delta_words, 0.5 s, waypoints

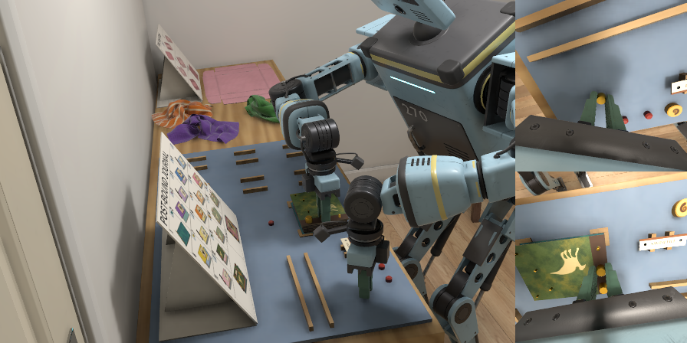R 95 712 1178, 0 100 0, 23 0 -97, 16. L 152 739 921, 0 100 -1, 37 1 93, 16. Base. Camera 763, -4 44 90, 100 9 0

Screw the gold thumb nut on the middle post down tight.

R right 0 ccw 6 close 7 L right 0 close 7 B500500500
